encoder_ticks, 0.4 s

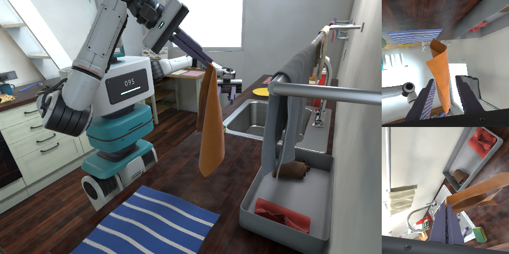R joints 97 22 -39 94 -99 98 -55, 508 -22 1338, 49 56 -66, -62 -31 -72, 2. L joints 112 85 -122 113 -2 41 -97, 459 192 1144, 36 -93 -12, 93 36 1, 45. Torso joints 397. Base. Camera 823 -566 1444, -52 73 -44, 83 55 -6
3149,2296,1601,3117,916,3163,1427,2,3327,3015,659,3329,2029,2518,943,45,397,0,0,2048

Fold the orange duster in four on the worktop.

3149,2294,1604,3110,917,3163,1459,2,3303,3027,656,3345,2077,2500,886,45,397,0,0,2048
